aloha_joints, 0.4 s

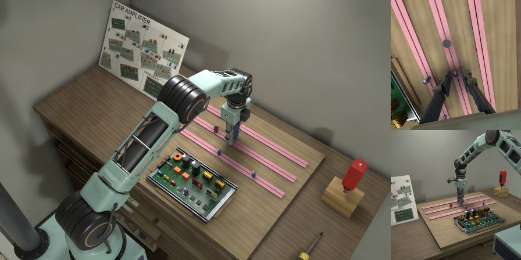R joints 7 56 13 71 -13 54 -82, 650 -2 53, 0 0 -100, 100 -1 0, 27. Torso joints 381. Base. Camera -132 -469 1170, 49 41 -77, 63 -77 0
[0.128, 0.981, 0.220, 1.231, -0.224, 0.951, -1.434, 0.20, 0.381, 0.000, 0.000, 0.000]

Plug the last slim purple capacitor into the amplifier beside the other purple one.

[0.128, 0.981, 0.220, 1.231, -0.224, 0.951, -1.434, 0.00, 0.381, 0.000, 0.000, 0.000]
